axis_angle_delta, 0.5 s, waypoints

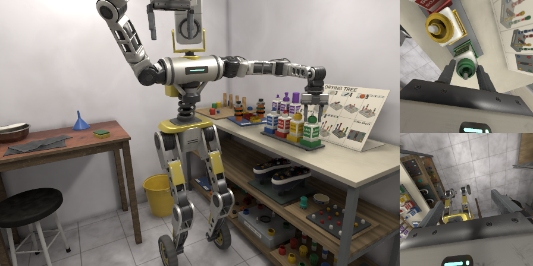R 407 -225 1291, 0 0 -100, 0 -100 0, 110. L 396 449 920, 0 0 -100, 67 75 0, 49. Base. Camera 1184 -535 1231, -85 43 -30, 46 89 -4

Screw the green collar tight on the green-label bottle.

right position: 0.0 0.0 0.1
left position: 0.0 -0.1 0.1; rotation: 0.05 -0.30 -0.95 0.3; gripper: 3.4
base: 0.0 0.0 0.0
